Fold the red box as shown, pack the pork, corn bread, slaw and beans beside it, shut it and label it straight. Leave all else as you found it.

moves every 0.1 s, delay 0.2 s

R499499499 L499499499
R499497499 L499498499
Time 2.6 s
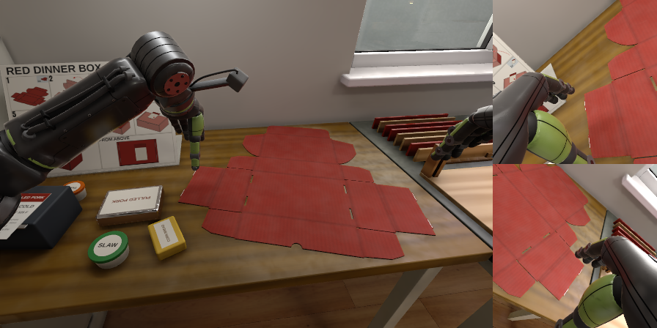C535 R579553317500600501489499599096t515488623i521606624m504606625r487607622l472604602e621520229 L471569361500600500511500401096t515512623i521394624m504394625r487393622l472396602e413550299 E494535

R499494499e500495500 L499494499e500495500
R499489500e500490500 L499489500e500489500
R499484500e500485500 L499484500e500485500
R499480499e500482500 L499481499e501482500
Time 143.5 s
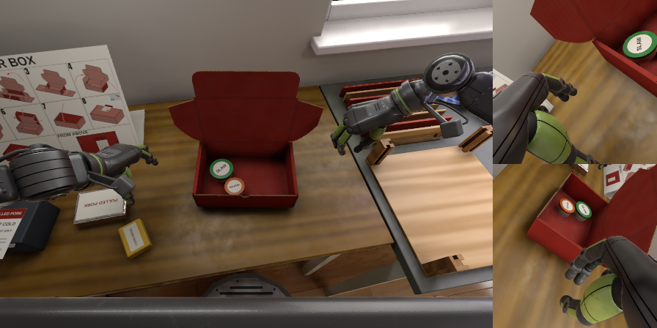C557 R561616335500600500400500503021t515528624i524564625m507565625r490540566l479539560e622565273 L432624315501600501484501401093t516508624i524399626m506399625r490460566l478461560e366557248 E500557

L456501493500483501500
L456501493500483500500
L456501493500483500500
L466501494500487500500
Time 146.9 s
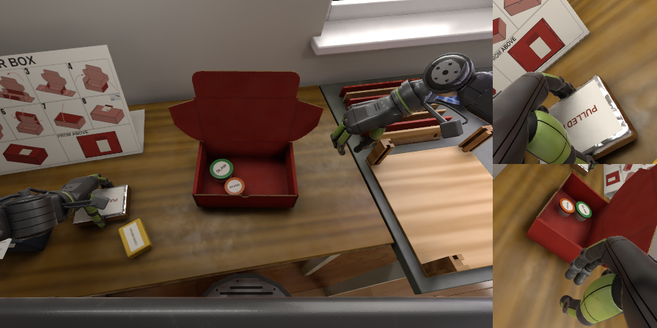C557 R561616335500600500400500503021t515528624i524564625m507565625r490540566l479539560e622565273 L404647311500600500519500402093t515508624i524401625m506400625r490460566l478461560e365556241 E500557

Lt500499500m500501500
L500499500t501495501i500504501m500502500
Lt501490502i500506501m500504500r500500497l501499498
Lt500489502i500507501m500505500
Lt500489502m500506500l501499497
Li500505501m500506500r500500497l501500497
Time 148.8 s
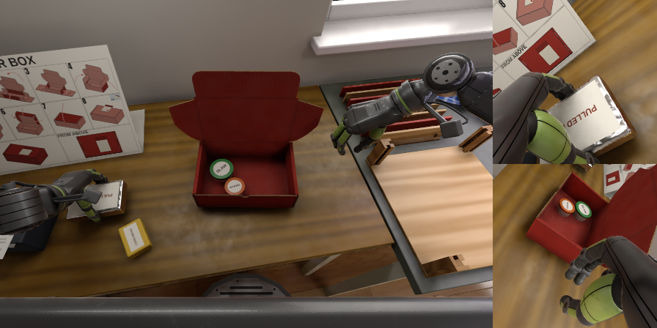C557 R561616335500600500400500503021t515528624i524564625m507565625r490540566l479539560e622565273 L404635311500600500519500402085t515503625i524403626m506404625r490458557l478459551e365550236 E500557

L522467503500510500500
L533482506500515500500
L538493506500517500500
L539497506500518500500
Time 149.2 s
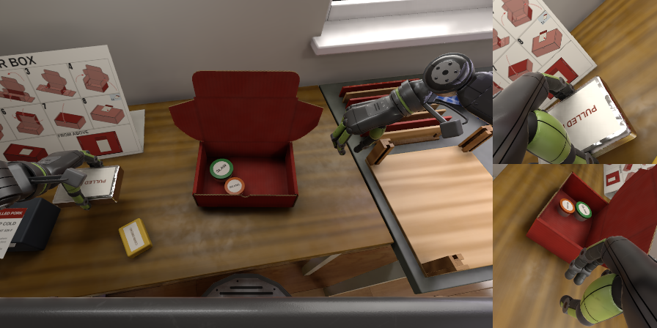C557 R561616335500600500400500503021t515528624i524564625m507565625r490540566l479539560e622565273 L413621313500600500505500400085t514503625i524403626m506404625r490458556l478458551e365548235 E500557

L538498506500518500500
L538498506500518500500e504516529
L539498506501518500500e506514531
L538498506501517500500
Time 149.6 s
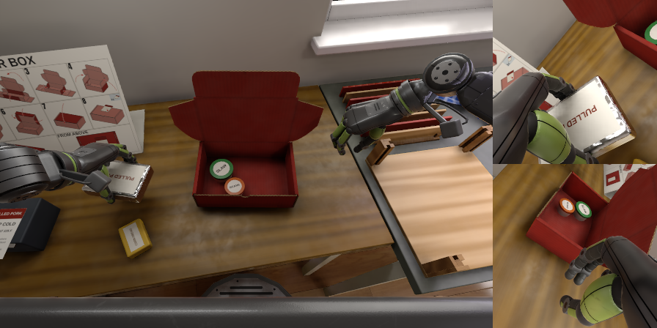C557 R560616335500600500400500503021t515528624i524564625m507565625r490540566l479539560e622565273 L430621316500600500478500402085t514503625i524403626m506404625r490458556l478458551e366555246 E500557

L538499505500517500500
L538498505500518500500t501493501r499499500
L539498506500518500500
L538498506500517499500
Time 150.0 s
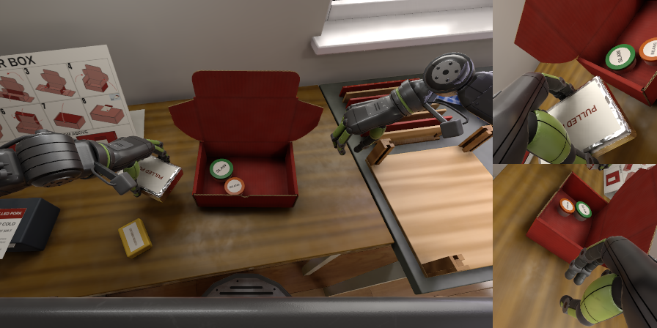C557 R560616335500600500400500503021t515528624i524564625m507565625r490540566l479539560e622565273 L447620319500600500453500412085t514503625i524403626m506404625r490458556l478458551e369561260 E500557

L538498505500518499500
L538498505501518500500
L538499506501517500500e522506534
L538499506500517500500
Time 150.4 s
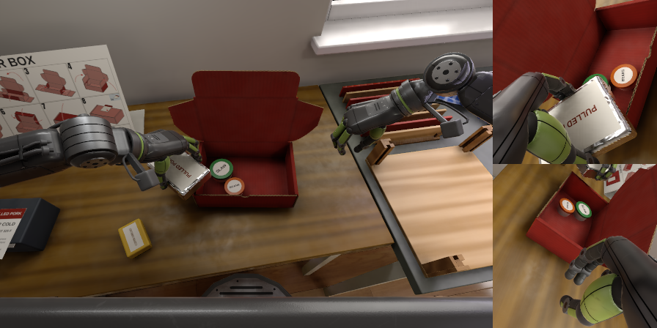C557 R560616335500600500400500503021t515528624i524564625m507565625r490540566l479539560e622565273 L464620322500600500431500428084t515503625i524403626m506404625r489457556l478458551e377566274 E500557

L538498505500518500500
L538498505500518499500
L537498506501517499500
L537498506501517500500
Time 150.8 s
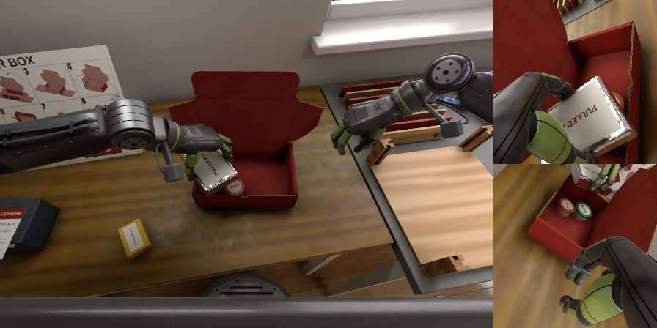C557 R560616335500600500400500503021t515528624i524564625m507565625r490540566l479539560e622565273 L480621325500600500414500449084t515503625i524403626m506404625r489457556l478458551e388568288 E500557

L537498505500518500500
L537499505500518500500
L537502506501517499500e536502522
L535509506501516499500e537504519
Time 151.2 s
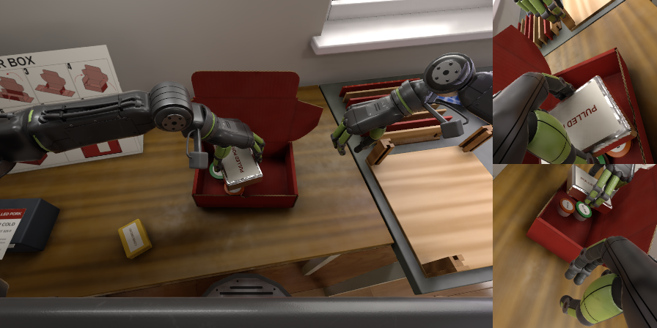C557 R560616335500600500400500503021t515528624i524564625m507565625r490540566l479539560e622565272 L497621328499600500403499474084t515503625i524403626m506404625r489457556l478458551e402569300 E500557

L525524507500512500500
L513538506500507500500
L504546505
L500545504
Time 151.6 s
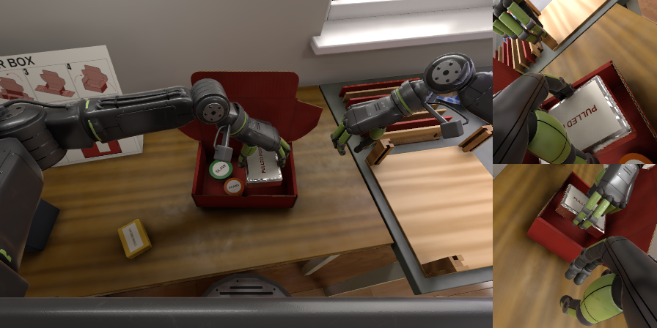C557 R560616335500600500400500503021t515528624i524564625m507565625r490540566l479539560e622565272 L508631331499600499400499492084t515503625i524403626m506404625r489457556l478458551e414575305 E500557

L498532502
L499516500
L499505499
L499500499
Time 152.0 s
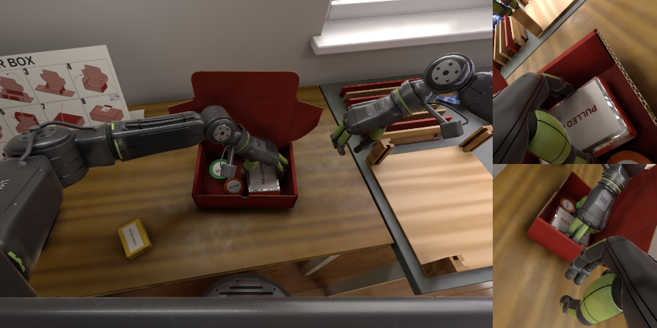C557 R560616334500600500400500503021t515528624i524564625m507565625r490540566l479539560e622565272 L509646332500600500400500493084t515503625i524403626m506404625r489457556l478458551e418582303 E500557

hold
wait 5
Lt500496500i500502500m500503500
Lt501500500i500501500m500501500
Lt500502500i500498500m500498500
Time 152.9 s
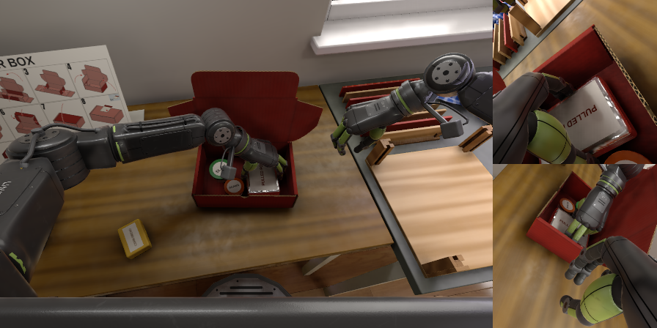C557 R560616335500600500400500503021t515528624i524564625m507565625r490540566l479539560e622565272 L509646332500600500400500493085t515504624i524404626m506404625r489457556l478458551e418583302 E500557

Lt500504500i500498501m500495500
Lt500505499i500496500m500491500r500501502l500501501
Lt500505499i500495499m500493500r500500504l501502505
Li500495499r500501504l500501504
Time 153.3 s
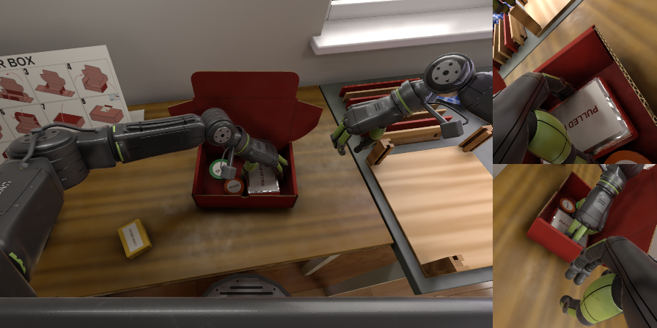C557 R560616335500600500400500503021t515528624i524564625m507565625r490540566l479539560e622565272 L509646332500600500400500493094t515509624i524400626m506399625r489457557l478459551e418583303 E500557

Lt500501500l501502504
Lt500499500i499500500m500501500r501503504l501501504
Li500501500l501501504
L499488498r500501505l500499503
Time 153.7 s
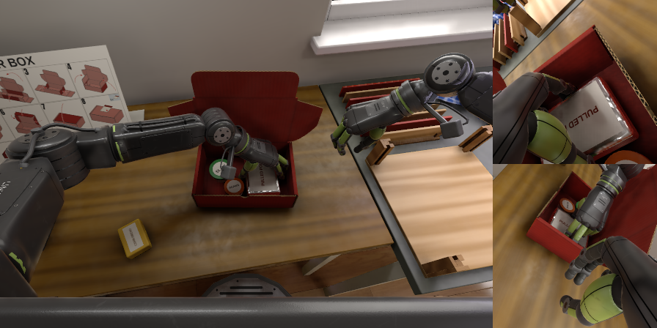C557 R560616335500600500400500503021t515528624i524564625m507565625r490540566l479539560e622565272 L509646332500600500400500493096t515511623i524396625m506396625r490459561l478461556e417583303 E500557

L499469498t500498501r500500502l500500501e495483506
L498455499r500500502l500500501e493475508
L498452498r500500501
L490458494500499500500
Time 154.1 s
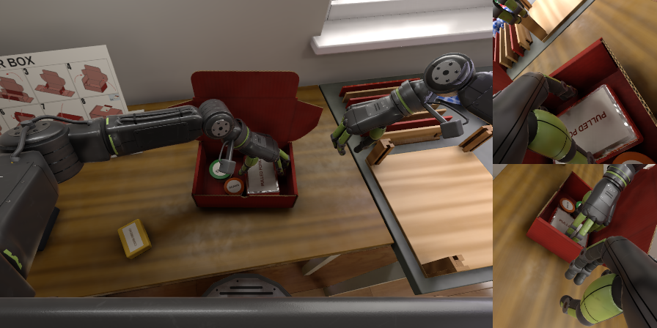C557 R560616335500600500400500503021t515528624i524564625m507565625r490540566l479539560e622565272 L509635332500600500400500492096t515509624i524401626m506396625r490460565l478461559e415576304 E500557

L477469488500496500500t500501500
L466481483500494500500
L460493479500493500500
L457499478500493500500
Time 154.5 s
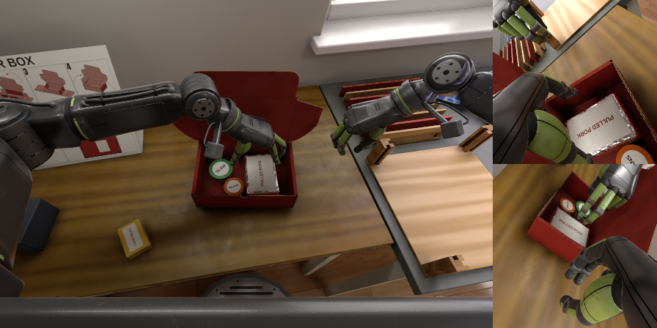C557 R560616335500600500400500503021t515528624i524564625m507565625r490540566l479539560e622565272 L500621328500600501401500487096t515510624i524401626m506396625r490460566l478461560e405569302 E500557

L457501477499492500500e460494470
L458501477499492500500
L458500478500492500500
L457500478500493500500
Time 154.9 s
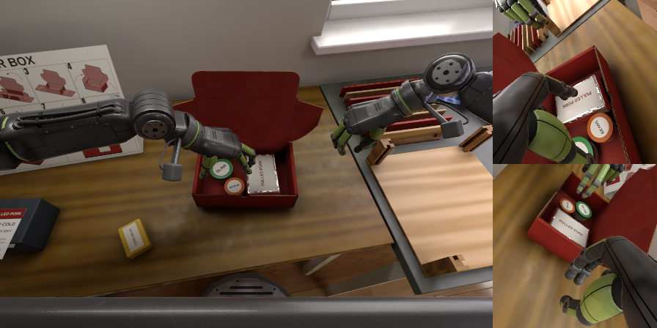C557 R560616335500600500400500503021t515528624i524564625m507565625r490540566l479539560e622565273 L482621318500600500403500475096t515510624i524401626m506396625r490460566l478461560e387567288 E500557

L457500478499493500500
L458501478499492500500
L458501478500492500500
L458500478500492500500
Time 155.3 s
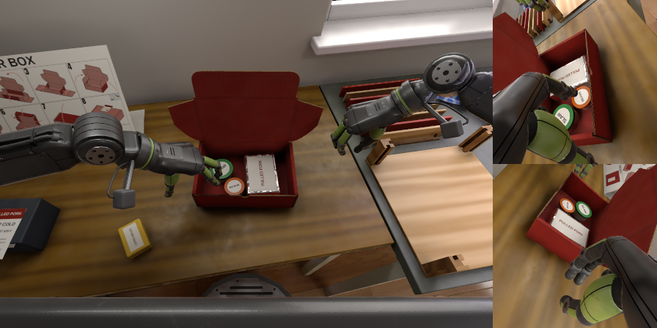C557 R560616335500600500400500503021t515528624i524564625m507565625r490540566l479539560e622565273 L463622309500600500407500464096t515510624i524401626m506396625r490460566l478461560e373563269 E500557

L458501478500492500500
L459503477500493501500
L461507476499493501500
L462511475499493500500
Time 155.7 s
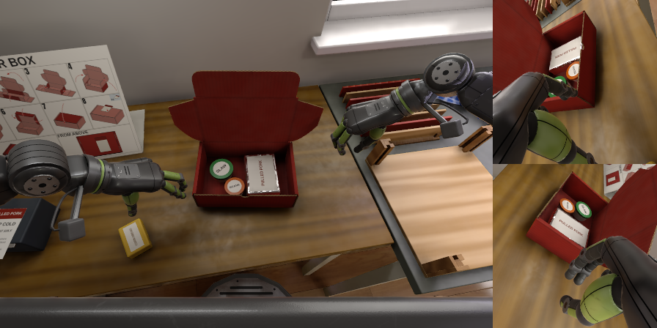C557 R561616335500600500400500503021t515528624i524564625m507565625r490540566l479539560e622565273 L445623300500600501411501453096t515510624i524401626m506396625r490460566l478461560e365555246 E500557

L463514474500494500500
L472512479500495500500
L487506490
hold
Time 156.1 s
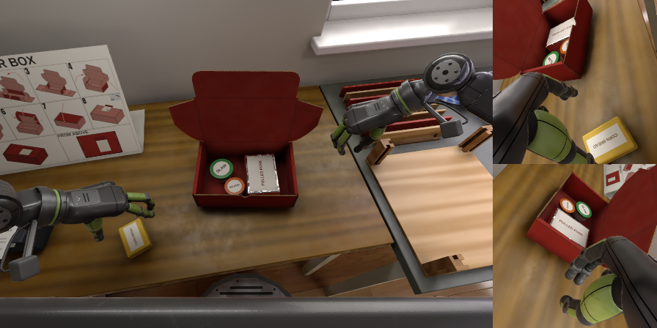C557 R561616335500600500400500503021t515528624i524564625m507565625r490540566l479539560e622565273 L430628289500600500416501445096t515510624i524401626m506397625r490460566l478461560e365545228 E500557

hold
hold
hold
hold
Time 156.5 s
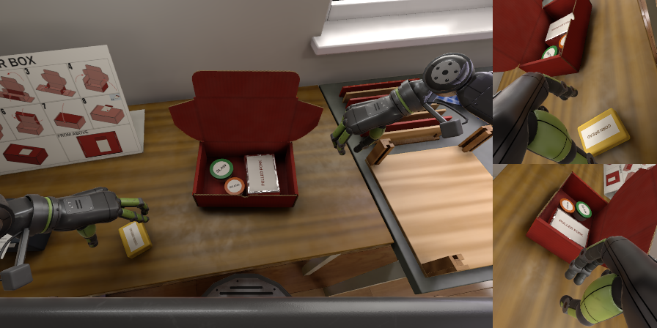C557 R560616335500600500400500503021t515528624i524564625m507565625r490540566l479539560e622565273 L430628289500600500416500445096t515510624i524401626m506397625r490460566l478461560e365545227 E500557

L501500499
L502500499
hold
hold
hold
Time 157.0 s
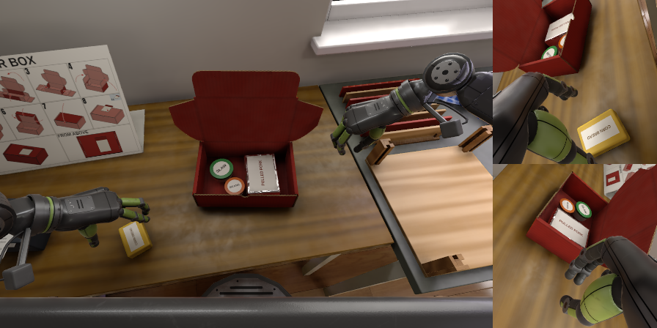C557 R560616335500600500400500503021t515528624i524564625m507565625r490540566l479539560e622565273 L430629289500600500416500445096t515510624i524401626m506397625r490460566l478461560e365545228 E500557

L500510499t500494501i500500499m500505500
L499520500500501500500i500500499
L499524500i500499499m500505500
L499524500t500497500i500497498m500505500
L500524499i500496498m500505500
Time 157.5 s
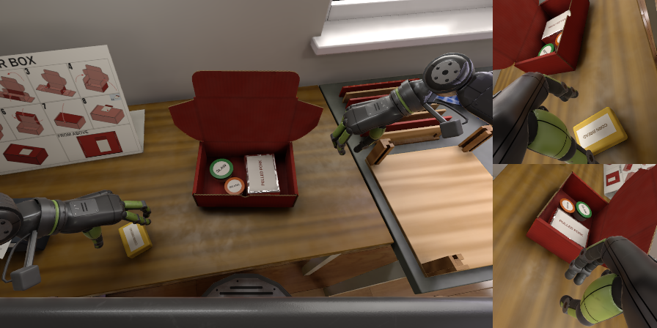C557 R560616335500600500400500503021t515528624i524564625m507565625r490540566l479539560e622565273 L430634289500600500416500446088t515506624i523405627m506401625r490460566l478461560e365548232 E500557

L500522499t500502499i501493498m500505500
L500517499t500506499i501491498m500505500
L500512499m500505500
L501506499m500505500
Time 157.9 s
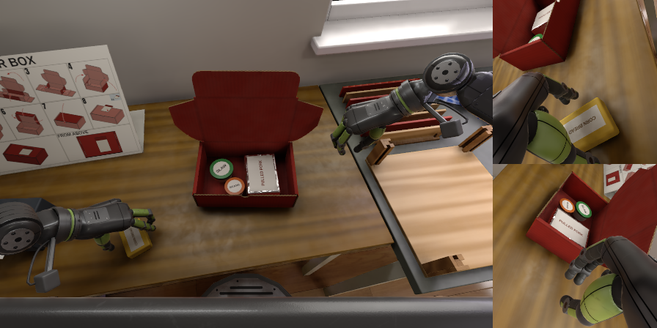C557 R561616335500600500400500503021t515528624i524564625m507565625r490540566l479539560e622565273 L430645289500600500416500446084t515504624i523403627m506407625r490460566l478461560e365552237 E500557

Lm500505500
Lm500505500
Lm500505500
Lm500505500
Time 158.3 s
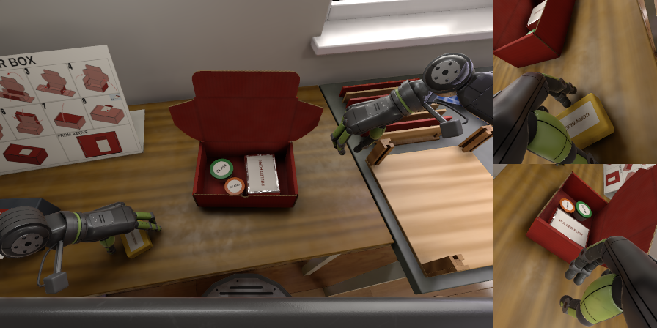C557 R561616335500600500400500503021t515528624i524564625m507565625r490540566l479539560e622565273 L430648289500600500416500446089t515508624i524396625m506413625r490460566l478461560e365553238 E500557

Lm500505500
Lm500505500
Lm500505500
Lm500505500
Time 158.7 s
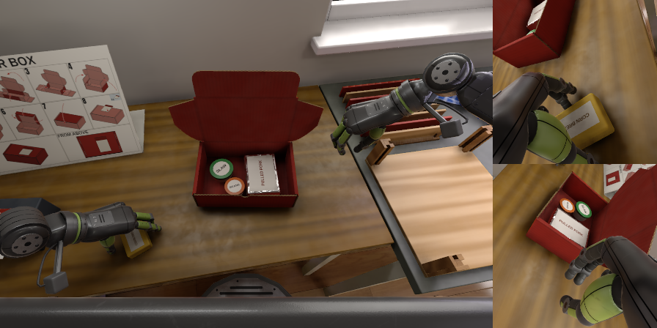C557 R561616335500600500400500503021t515528624i524564625m507565625r490540566l479539560e622565273 L430647289500600500416500446086t515508624i524396625m506419625r490460566l478461560e365553238 E500557

Lm500505500
Lm500505500
Lm500505500
Lm500505500
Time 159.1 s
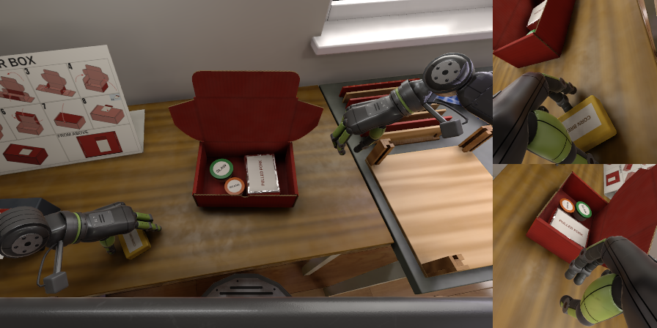C557 R560616335500600500400500503021t515528624i524564625m507565625r490540566l479539560e622565273 L430647289500600500416500446083t515509624i524396625m506424625r490460566l478461560e365553238 E500557

Lm500505500
Lm500505500
Lm500505500
Lm500506500
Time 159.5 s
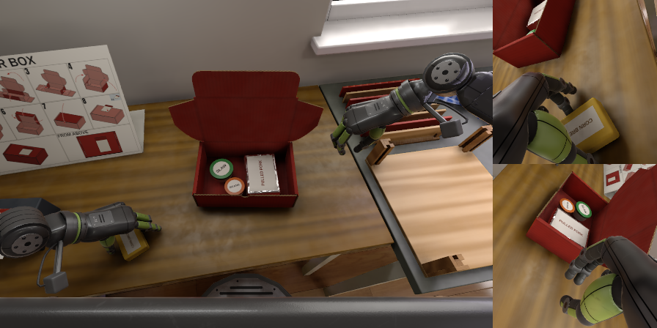C557 R560616335500600500400500503021t515528624i524564625m507565625r490540566l479539560e622565273 L430647289500600500416500446081t515509624i524396625m506430626r490460566l478461560e365553238 E500557

Lm500506500
Lm500506500
Lm500506499
Lm500506499
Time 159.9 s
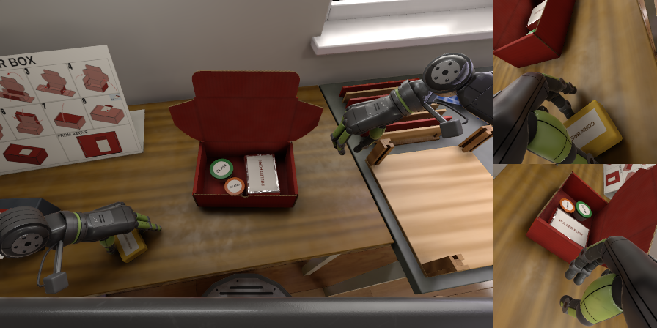C557 R560616335500600500400500503021t515528624i524564625m507565625r490540566l479539560e622565273 L430647289500600500416500446077t515509624i524396625m506436626r490460566l478461560e365553238 E500557

Lt500495501i500503501m500502499
Lt500489502i499505501m500502498r500500498l501499498
Lt500488502i499505501m500502498r500500497
Lt499491502i500504501m500505498l501500497
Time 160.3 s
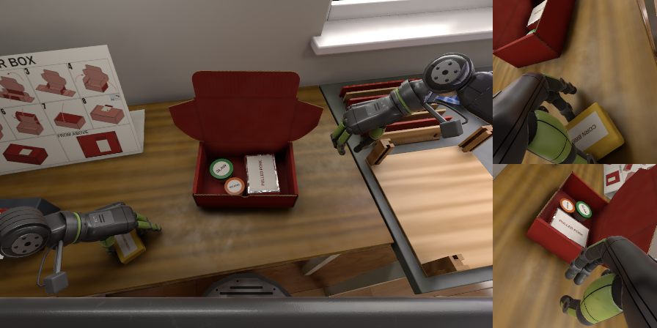C557 R561616335500600500400500503021t515528624i524564625m507565625r490540566l479539560e622565273 L430647289500600500416500446075t516508624i524398625m506439626r490460566l478461560e365553238 E500557

Lt499495501m500508498r500500497l501500497
Lr500500497
Li500501500r500500497l500500498
Lm499507497r500500497l500500498
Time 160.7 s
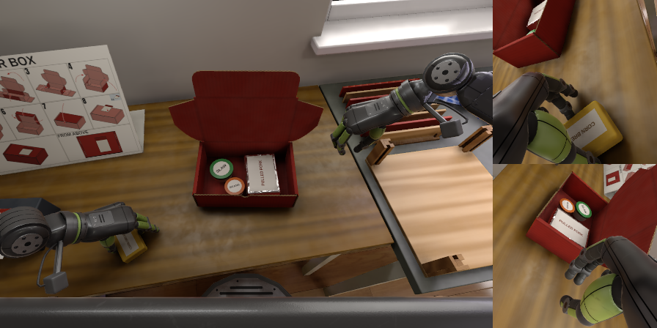C557 R561616335500600500400500503021t515528624i524564625m507565625r490540566l479539560e622565273 L430647289500600500416500446069t516504625i524402627m507438626r490460562l479461556e365553238 E500557

hold
Lt499494501r500499497l500499498
hold
Lm500506498l500500498
Lt500497500m500503499r499500500l501500500
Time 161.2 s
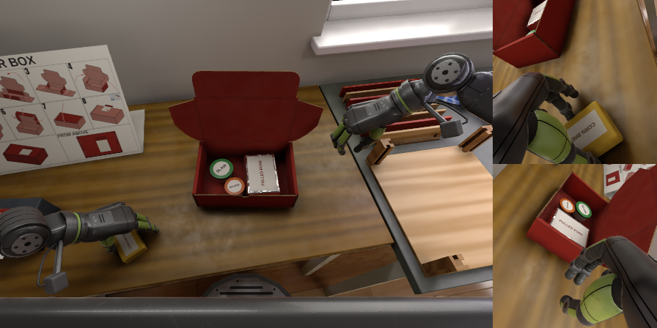C557 R560616335500600500400500503021t515528624i524564625m507565625r490540566l479539560e622565273 L430647289500600500416500446068t516504625i524403627m506438626r490460558l479460553e365553238 E500557

Lt500501500m500499500r500501501l500501501
Lt500503500i500497500m500498500
Lt500504499i500495499m500496499l500500501
Lt500505499i500495499m500483499r500500502l500500502
Lt500504499i500495499m500473499r500500503l501501502
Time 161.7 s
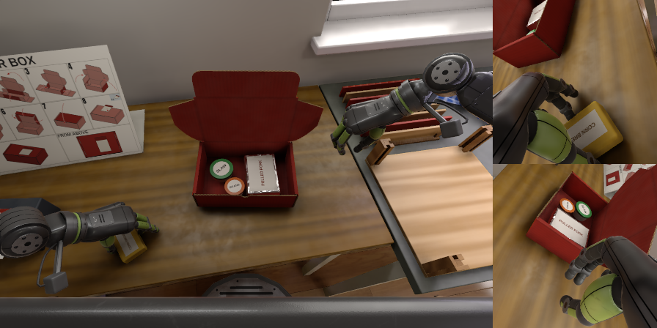C557 R561616335500600500400500503021t515528624i524564625m507565625r490540566l479539560e622565273 L430647289500600500416500446075t516508624i524400626m506436626r490461559l478461553e365553238 E500557

Li500498499m500469500l501502503
Lt499500500i500502500m500477500r500500502l501501503
Lt499497501i500502500r500500502l500500502
Lt499496501r500500502
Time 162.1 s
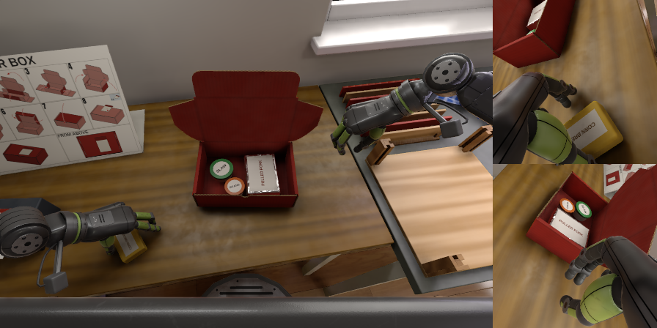C557 R561616335500600500400500503021t515528624i524564625m507565625r490540566l479539560e622565273 L430647289500600500416500446094t516511623i524400626m506404626r491461562l479462556e365553238 E500557

Lr500500502l500500501
Ll500500501
Lr500500502l500500501
Ll500499501
Lr499499501
Lr499499501l500499501
hold
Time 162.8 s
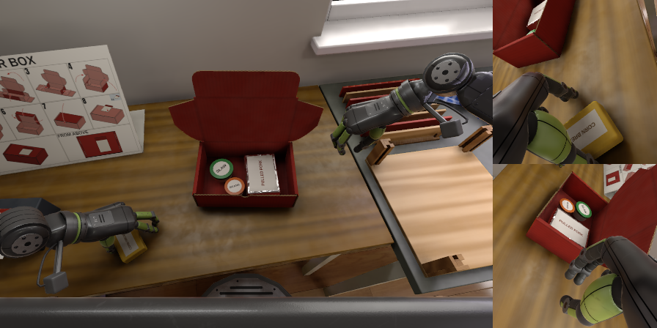C557 R561616335500600500400500503021t515528624i524564625m507565625r490540566l479539560e622565273 L430647289500600500416500446091t515507624i523404627m506399626r490460565l478461559e365553238 E500557

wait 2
L496499497500498500500t500493500i500499498m500507500
L492499495500496500500t500489500i500504498m500510500
L490499494500495500500m500504500
L492499494500495500500t500497500i500501499m500505500
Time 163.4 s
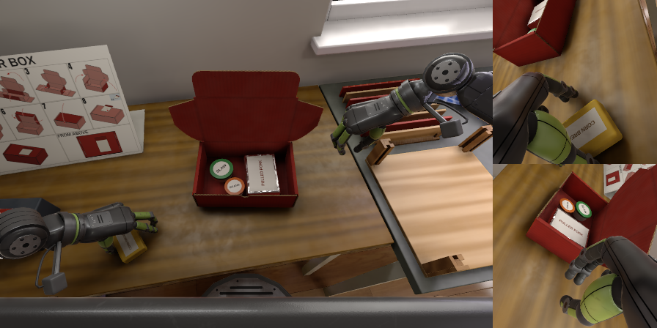C557 R560616335500600500400500503021t515528624i524564625m507565625r490540566l479539560e622565273 L428647288500600500418500443081t515501625i523405626m506405626r490460566l478461559e365552236 E500557

L495499496t500497500i500501500
Lt501488500i500506500m500509499r500500498l501500498
Lt500496500i500503500m500501499r501500500l501500500
Lt500502500m500499500
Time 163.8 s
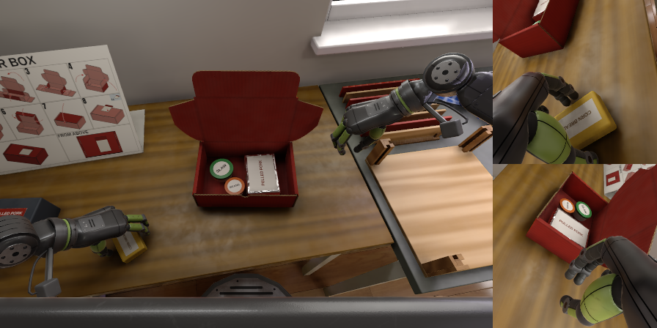C557 R561616335500600500400500503021t515528624i524564625m507565625r490540566l479539560e622565273 L426647287500600500420500440070t515494625i523409625m506411625r490460566l478461559e365550234 E500557

Lt500497500i501505500m500505501r500500501
Lt500497500m500505501
Lt500497500i500505500m500505500
Lt500497500i500505500m500505500
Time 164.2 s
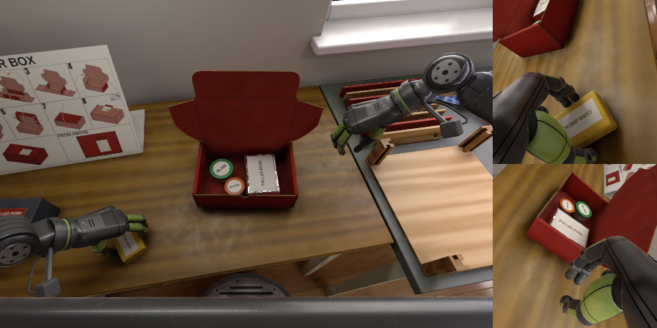C557 R561616335500600500400500503021t515528624i524564625m507565625r490540566l479539560e622565273 L426647287500600500420500440060t515490625i524415625m506415626r490460566l479461559e365550234 E500557

Lt500497500i500505500m500505500
Li500505500m500505500
Lt500497500i500505500m500505500
Lt500498499i500501500m500501499
Lt500493499i500502500m500503499r500500498l500500498
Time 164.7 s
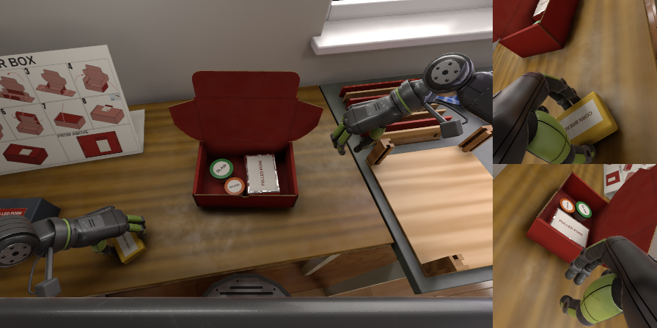C557 R560616335500600500400500503021t515528624i524564625m507565625r490540566l479539560e622565273 L426647287500600500420500440053t515488625i524421625m506421626r490460566l479461559e365550234 E500557

Lt500491499i499502500r500500497
Lt500490499i499504499m500505499l501500497
Li499505499r500500497
Lm500506499r500500497l501500498
Li500505500l500500498
Lr500500497l500500498
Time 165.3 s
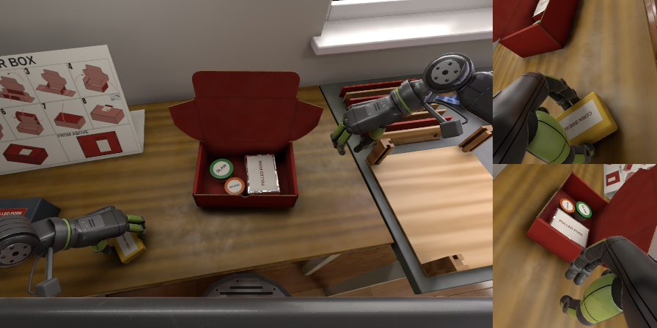C557 R561616335500600500400500503021t515528624i524564625m507565625r490540566l479539560e622565273 L426647287500600500420500440051t515486624i523421625m506421625r490460562l479461556e365550234 E500557

L500498499
L500493499r500499497l500499498
L500486500
L503471502e500490485
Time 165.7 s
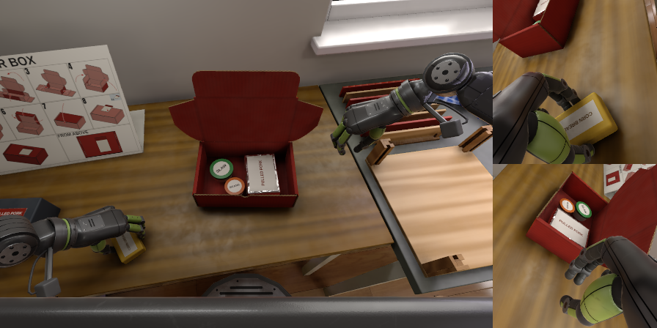C557 R561616335500600500400500503021t515528624i524564625m507565625r490540566l479539560e622565273 L426646287500600500420500440050t515487624i524421625m506421625r490460559l479460554e365549234 E500557

L507458505501501500500t501491500r500499498l500499498e502490481
L515458513501503500500
L524465522500504500500
L530472528499505500500m500504499r499498499
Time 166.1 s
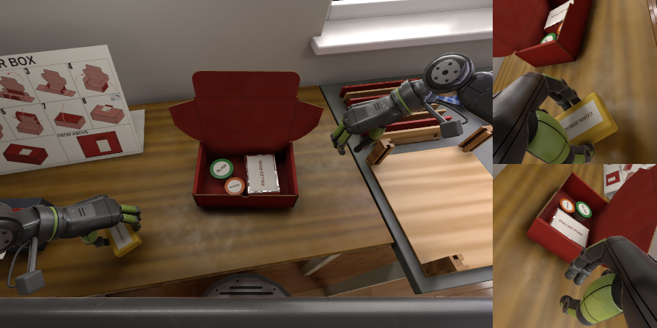C557 R561616335500600500400500503021t515528624i524564625m507565625r490540566l479539560e622565274 L429632291500600501419501441051t515487625i524421625m506422625r490459557l478459551e365546229 E500557

L533476529499505500500
L537483527500505500500
L542490523501504500500
L545495520501504500500
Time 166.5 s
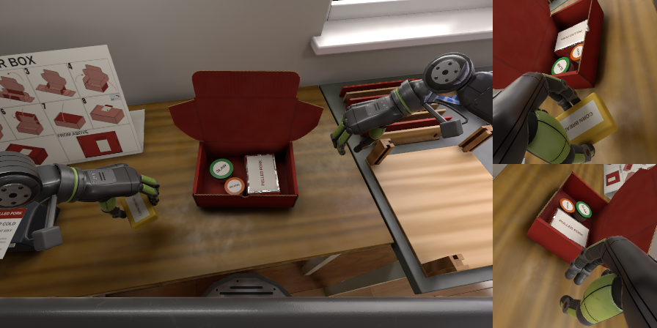C557 R561616335500600500400500503021t515528624i524564625m507565625r490540566l479539560e622565273 L443622302500600500415500448051t515487625i524421625m506422625r490457556l478459551e365554245 E500557

L546497519500504500500
L546498518500504500500
L546498519501504500500e528515551
L546499519501504499500e532512548
